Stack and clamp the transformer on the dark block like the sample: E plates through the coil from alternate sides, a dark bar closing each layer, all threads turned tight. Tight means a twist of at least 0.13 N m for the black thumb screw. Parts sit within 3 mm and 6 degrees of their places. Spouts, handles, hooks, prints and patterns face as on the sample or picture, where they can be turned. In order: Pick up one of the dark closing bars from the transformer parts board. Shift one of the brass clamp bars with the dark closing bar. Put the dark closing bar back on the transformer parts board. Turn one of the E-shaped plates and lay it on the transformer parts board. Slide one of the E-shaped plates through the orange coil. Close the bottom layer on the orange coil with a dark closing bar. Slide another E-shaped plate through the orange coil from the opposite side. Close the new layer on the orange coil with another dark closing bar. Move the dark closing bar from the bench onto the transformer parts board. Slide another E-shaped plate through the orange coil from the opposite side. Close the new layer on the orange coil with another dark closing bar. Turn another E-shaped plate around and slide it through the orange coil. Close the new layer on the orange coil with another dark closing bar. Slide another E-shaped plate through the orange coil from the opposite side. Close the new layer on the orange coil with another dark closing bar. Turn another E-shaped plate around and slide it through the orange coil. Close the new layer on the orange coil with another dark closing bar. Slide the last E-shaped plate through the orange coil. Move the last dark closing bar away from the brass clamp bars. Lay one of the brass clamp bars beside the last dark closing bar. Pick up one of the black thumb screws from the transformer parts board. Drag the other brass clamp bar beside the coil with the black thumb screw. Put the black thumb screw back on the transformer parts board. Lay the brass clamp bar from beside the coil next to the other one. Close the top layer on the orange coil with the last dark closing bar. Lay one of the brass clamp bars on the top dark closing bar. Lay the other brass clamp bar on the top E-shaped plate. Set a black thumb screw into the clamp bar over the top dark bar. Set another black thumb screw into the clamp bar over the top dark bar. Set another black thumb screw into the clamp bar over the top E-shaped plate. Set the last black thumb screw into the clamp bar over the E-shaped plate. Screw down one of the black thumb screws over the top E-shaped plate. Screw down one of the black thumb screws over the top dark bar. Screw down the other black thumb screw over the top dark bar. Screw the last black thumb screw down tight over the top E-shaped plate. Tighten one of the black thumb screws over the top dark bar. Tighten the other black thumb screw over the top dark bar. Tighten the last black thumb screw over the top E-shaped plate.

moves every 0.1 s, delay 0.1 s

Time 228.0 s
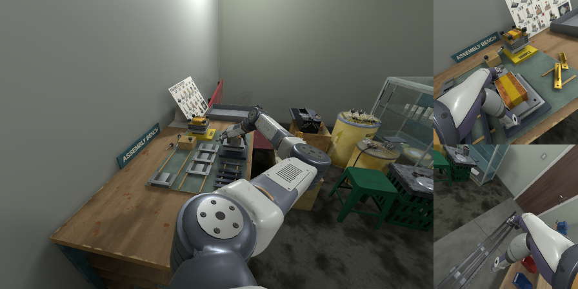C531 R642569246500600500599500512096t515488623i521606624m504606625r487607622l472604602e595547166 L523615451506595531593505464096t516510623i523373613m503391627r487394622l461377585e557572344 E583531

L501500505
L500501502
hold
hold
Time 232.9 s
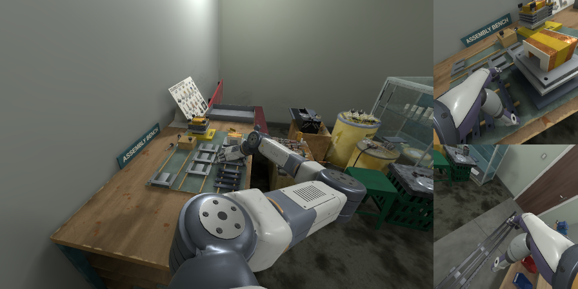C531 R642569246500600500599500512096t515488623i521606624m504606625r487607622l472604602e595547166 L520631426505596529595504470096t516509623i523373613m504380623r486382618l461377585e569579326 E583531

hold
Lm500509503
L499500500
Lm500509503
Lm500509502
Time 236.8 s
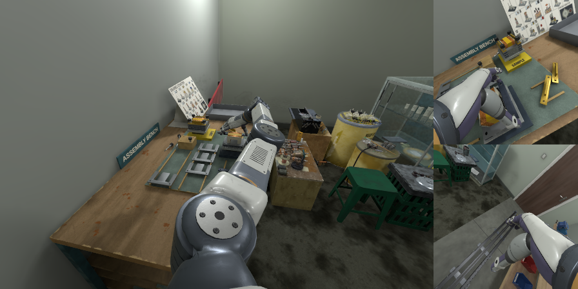C531 R642568246500600500599500512096t515488623i521606624m504606625r487607622l472604602e595546166 L525612466505596529596504471096t516514621i523373613m503395627r486382618l461377585e533566362 E583531

hold
hold
L500500500
hold
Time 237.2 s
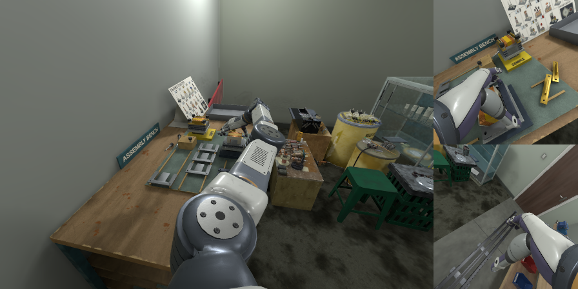C531 R642568246500600500599500512096t515488623i521606624m504606625r487607622l472604602e595546166 L525613466505596529596504471096t516514621i523373613m503395627r486382618l461377585e533566362 E583531

hold
L501503499501500501500
L501506497502499502500
L502507496
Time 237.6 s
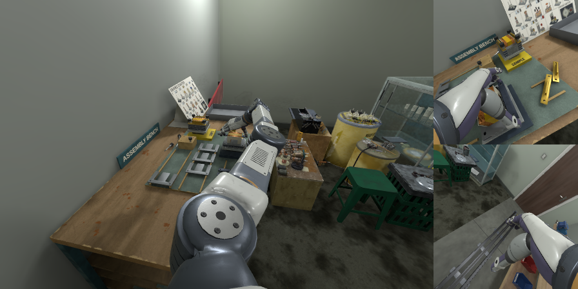C531 R642568246500600500599500512096t515488623i521606624m504606625r487607622l472604602e595546166 L526614466504595530596505471096t516514621i523373613m503395627r486382618l461377585e534567361 E583531

L500506497501500501500
hold
L499501498
hold
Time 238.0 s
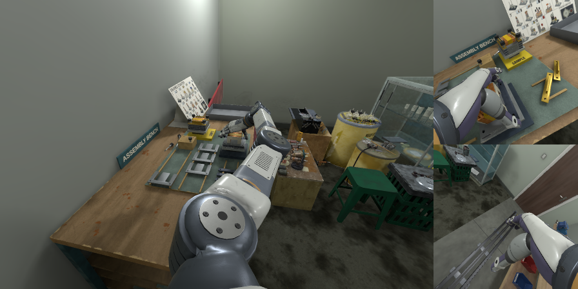C531 R642568246500600500599500512096t515488623i521606624m504606625r487607622l472604602e595546167 L526616465503595531596507471096t516514621i523373613m503395627r486382618l461377585e537570359 E583531

hold
hold
hold
L501500500500499500500
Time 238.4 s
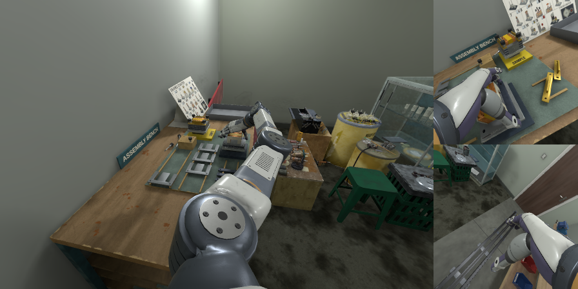C531 R642568246500600500599500512096t515488623i521606624m504606625r487607622l472604602e595546166 L526616464503595531596507471096t516514621i523373613m503395627r486382618l461377585e538570359 E583531

hold
hold
hold
Lt500499500m500492498r501505502
Lt500501500m500491498
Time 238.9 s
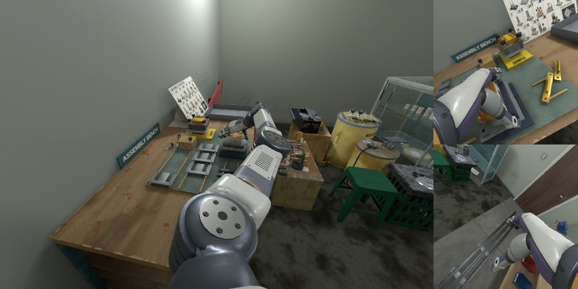C531 R642568246500600500599500512096t515488623i521606624m504606625r487607622l472604602e595546166 L526616464502595531596507472096t516514621i523373613m504395627r486382618l461377585e537570359 E583531

Lt500501500m500491498
Lt500501500m500494499
Lm500499499
Lm500501499
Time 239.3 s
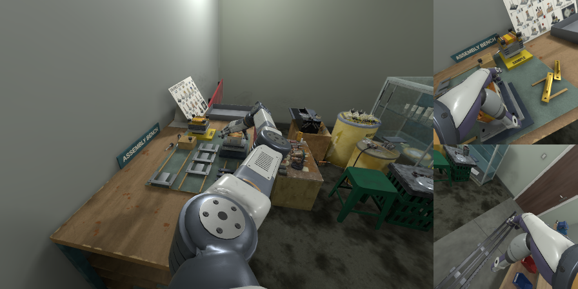C531 R642568246500600500599500512096t515488623i521606624m504606625r487607622l472604602e595546166 L526616464502595531596507472096t516514621i523373613m503384625r487387620l461377585e537570359 E583531

hold
Lm501501500
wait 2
L501500499
L502498499
L503491499e504492499
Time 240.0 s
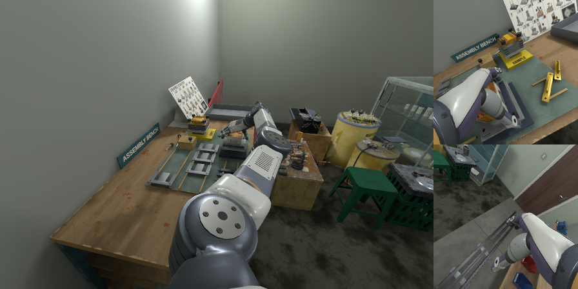C531 R642568246500600500599500512096t515488623i521606624m504606625r487607622l472604602e595546166 L526616464502595531596507472096t516514621i523373613m504387625r487387620l461377585e538570359 E583531

L501484500
L500483500
L499486500
L500491500
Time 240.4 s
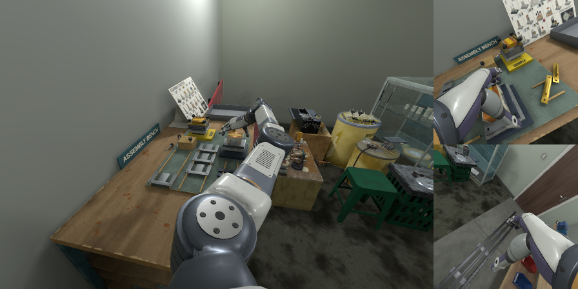C531 R642569246500600500599500512096t515488623i521606624m504606625r487607622l472604602e595547166 L526610464502595531596507472096t516514621i523373613m504387625r487387620l461377585e539567359 E583531

hold
hold
hold
L500492500500505500500t499499501i498527512m500512500r500516502l511508509
L499484500500510500500t499497502i498528512
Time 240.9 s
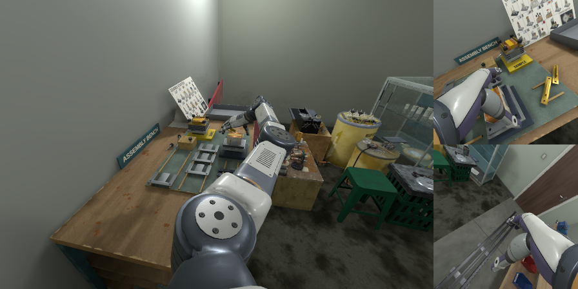C531 R642569246500600500599500512096t515488623i521606624m504606625r487607622l472604602e595547166 L526609464502595531596507472096t516514621i523373613m504387625r487387620l461377585e539566359 E583531

L496479496500518499500t499492503i498523509
L490480491499524499500t500489502m500506500l502510508e530480480
Re500500500 L484487485499527500500t500497501i499503501m500501501l500513510e527467481
L479494482500527501500t500498501i500504501m500502501l500517511e517459487
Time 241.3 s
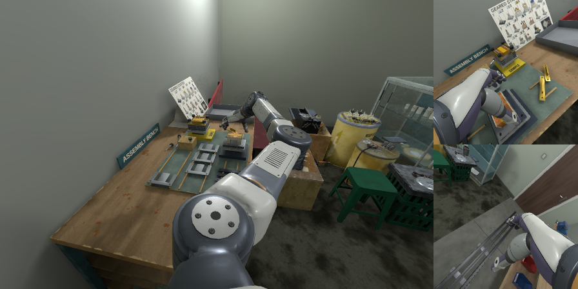C531 R642569246500600500599500512096t515488623i521606624m504606625r487607622l472604602e595547166 L525601463511595529586505450092t515507624i521401625m504399625r487403622l472386595e549562353 E583531

L477498480500527501500t500505499i500502500m500503500l500503502e506452491
L478499481500526501500t500498501i500499500m499500500l501506503
L479500481499526501500t500490502i500503501m500501500e481449503
L478500481499527501500t500495500i500500499m500502500l500503502e471451507
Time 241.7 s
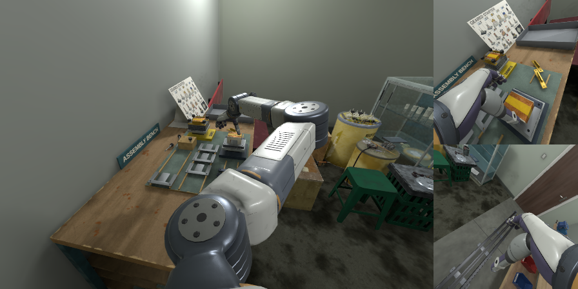C531 R642569246500600500599500512096t515488623i521606624m504606625r487607622l472604602e595547166 L517599455521595523561505421090t515508624i521403626m504402625r487403622l472398603e552542349 E583531

L477501480499528501500t500499499i500501499l500502501e468463509
L477501480500530501500
L475500478500533501500t500502500i500501500m500501500
L474500477500535501500t500500499i500499500
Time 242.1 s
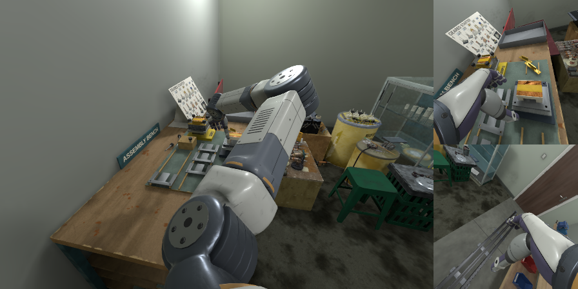C531 R642568246500600500599500512096t515488623i521606624m504606625r487607622l472604602e595547167 L508599446528595512526505404084t515503625i521404625m504404625r487403622l472402606e540526352 E583531

L474500477500535501500t500499500
L474500476499535501500i500499500e463502517
L474500476499535501500
L474500476500534501500
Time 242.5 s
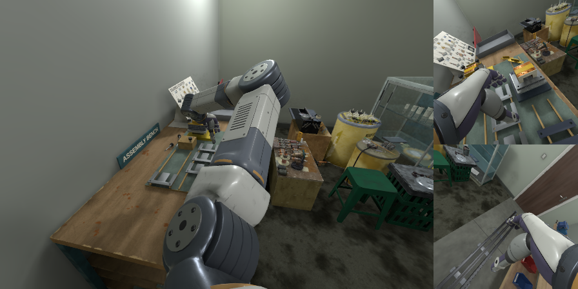C531 R642569246500600500599500512096t515488623i521606624m504606625r487607622l472604602e595547166 L497599436529596498476505403084t515503624i521404625m504404625r487403622l472403606e526526359 E583531

L475501476500534501500
L476501476499534501500
L476502476499534500500
L476505476499535500500
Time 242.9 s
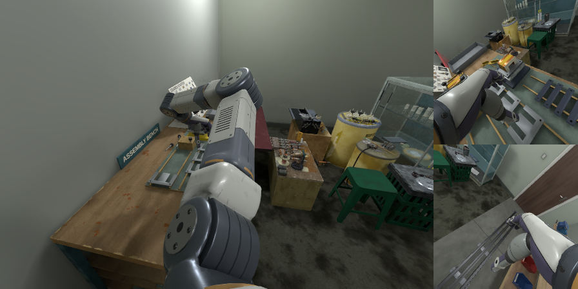C531 R642569246500600500599500512096t515488623i521606624m504606625r487607622l472604602e595547166 L486600425522596485433504426084t515503624i521404625m504404625r487403622l472403606e513531365 E583531

L477510477500535500500
L481518481500534501500
L487526487500534501500
L493530492500533500500
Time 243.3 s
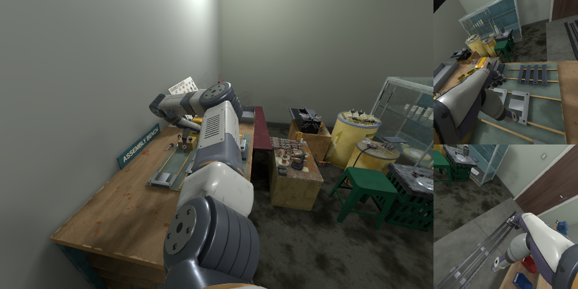C531 R642569246500600500599500512096t515488623i521606624m504606625r487607622l472604602e595547166 L477604415511596476405503468084t515503624i521404625m504404625r487403622l472403606e502541369 E583531

L498531497500531500500
L500529500501527501500
L501525500501524500500
L501521500500519500500
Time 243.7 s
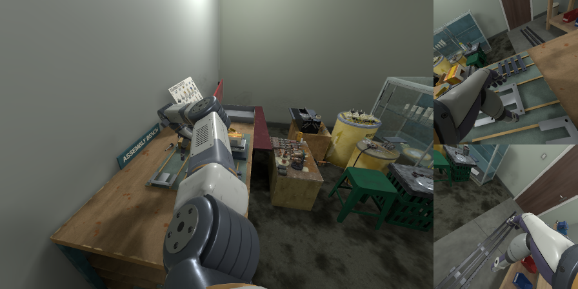C531 R642569246500600500599500512096t515488623i521606624m504606625r487607622l472604602e595547166 L474617413499596474401502513084t515503624i521404625m504404625r487403622l472403606e494550370 E583531

L501517500500515500500
L501514500501511500500
L501511500
L501507500500501500500
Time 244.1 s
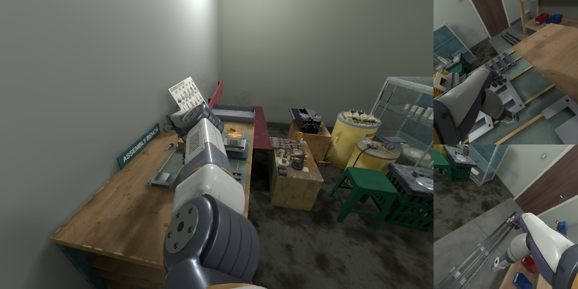C531 R642569246500600500599500512096t515488623i521606624m504606625r487607622l472604602e595547166 L474625413493597475407502536084t515503624i521404625m504404625r487403622l472403606e489555370 E583531

L500504500
hold
L500501500500500500500
hold
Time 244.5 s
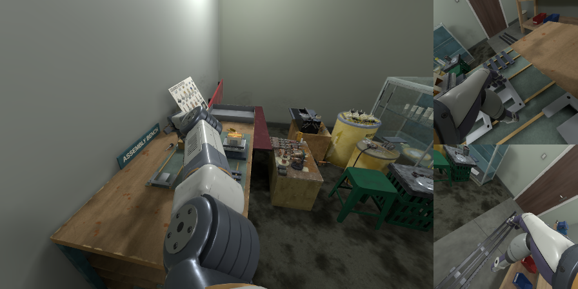C531 R642569246500600500599500512096t515488623i521606624m504606625r487607622l472604602e595547166 L474627413492597475407502537084t515503624i521404625m504404625r487403622l472403606e488556370 E583531

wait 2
Li500496500m500491499r500493499l499493496
Li501491498r500491498l498494497
Li501491498m500491499r500491498l497496498
Li501491497m500491498r499491497l496497498
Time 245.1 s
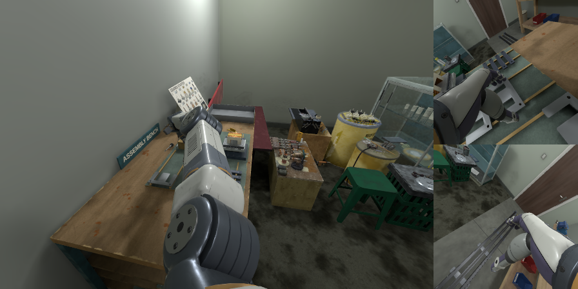C531 R642569246500600500599500512096t515488623i521606624m504606625r487607622l472604602e595547166 L474627413492597475407502537091t515503624i521398624m504396625r487396620l471397603e488556370 E583531

Li501491497m500491498r499491497
Li501491497m500491498r499492497l498496498
Li501491496m500493498r500494498l498495496
Li501492496m500495499r500496499l499496497
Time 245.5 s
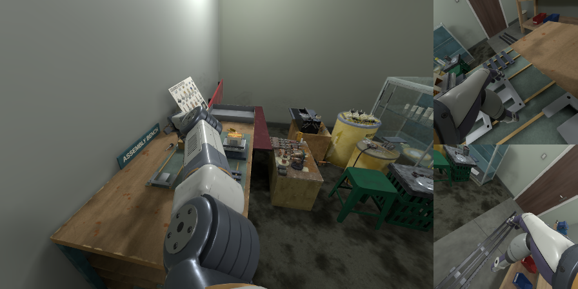C531 R642569246500600500599500512096t515488623i521606624m504606625r487607622l472604602e595547166 L474627413492597475407502537096t515503625i523385620m504386622r486385617l467393601e488556370 E583531

Li500496498m500496499l499497498
Lm500497500r500497499l499497498
Li500496498m500497500r500497499
Li500497498m500497500l500497498
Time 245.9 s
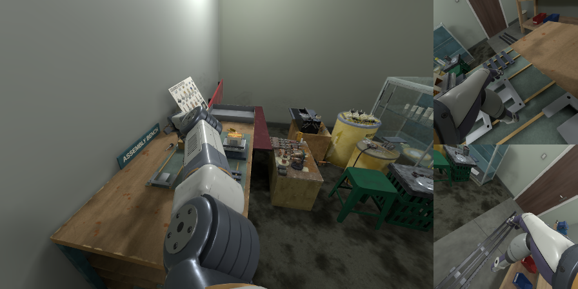C531 R642569246500600500599500512096t515488623i521606624m504606625r487607622l472604602e595547166 L474627413492597475407502537096t515503624i523380618m504380621r486381616l466390599e488556370 E583531

Li500497498m500497500r500498500l500497498
Li500497498m500497500r500498500
Lm500497500r500498499l499498498
Lm500497499r499497499l499498498
Li501496498l499498498
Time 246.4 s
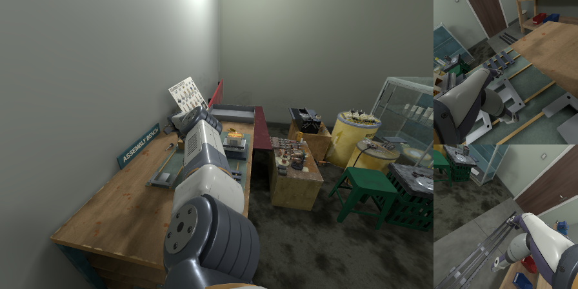C531 R642569246500600500599500512096t515488623i521606624m504606625r487607622l472604602e595547166 L474627413492597475407502537096t515503624i523379617m504376621r486378615l466387596e488556370 E583531

Li500497498m500498499
L500503500l499498498
L500507500i500497498l499498498
L500509500l499498498
